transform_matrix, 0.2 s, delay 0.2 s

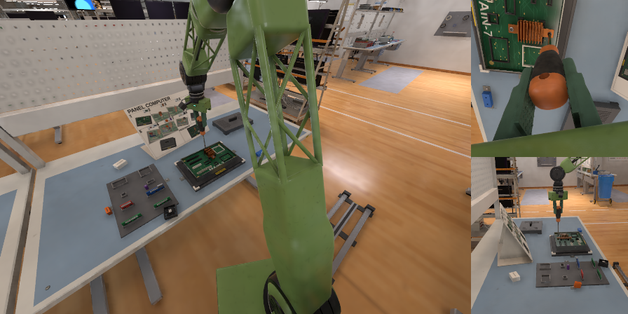R 738 236 211, 0 0 -100, 61 79 0, 31. Base. Camera 22 181 618, 74 -12 -66, -16 -99 0
matrix: -0.792 0.610 0.004 0.738 0.610 0.792 0.002 0.236 -0.002 0.004 -1.000 0.211; gripper: 0.031
base: 0.000 0.000 0.000

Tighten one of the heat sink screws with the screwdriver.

matrix: -0.234 0.972 0.005 0.739 0.972 0.234 0.000 0.236 -0.001 0.005 -1.000 0.209; gripper: 0.021
